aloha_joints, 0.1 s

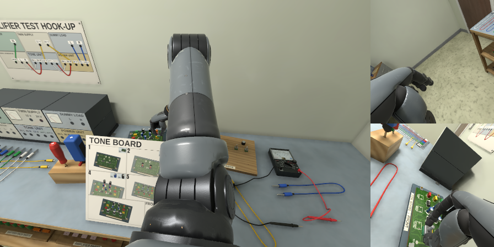R joints -23 126 -63 93 70 39 51, 276 -723 78, 4 0 -100, 98 -20 4, 2, tips 16 33 124, 25 60 125, 6 45 64, -14 42 57. L joints 55 74 -22 121 72 -96 51, 556 242 384, 0 0 -100, -100 0 0, 96, tips 17 13 122, 29 -106 123, 6 -107 125, -18 -107 121. Torso joints 686. Base. Head -83 35. Camera 61 -87 607, 10 -81 -58, -99 -12 0
[0.965, 1.291, -0.379, 2.114, 1.261, -1.671, 0.894, 1.00, 0.017, 0.013, 0.122, 0.029, -0.106, 0.123, 0.006, -0.107, 0.125, -0.018, -0.107, 0.121, -0.398, 2.191, -1.093, 1.626, 1.214, 0.672, 0.888, 0.02, 0.016, 0.033, 0.124, 0.025, 0.060, 0.125, 0.006, 0.045, 0.064, -0.014, 0.042, 0.057, 0.686, 0.000, 0.000, 0.000, -1.450, 0.619]

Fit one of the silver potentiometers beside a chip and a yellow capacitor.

[0.965, 1.291, -0.379, 2.116, 1.261, -1.672, 0.895, 1.00, 0.017, 0.013, 0.122, 0.029, -0.106, 0.123, 0.006, -0.107, 0.125, -0.018, -0.107, 0.121, -0.401, 2.103, -0.993, 1.549, 1.098, 0.597, 0.955, 0.00, 0.020, 0.048, 0.120, 0.024, 0.046, 0.120, 0.006, 0.045, 0.064, -0.013, 0.042, 0.056, 0.686, 0.000, 0.000, 0.000, -1.447, 0.619]
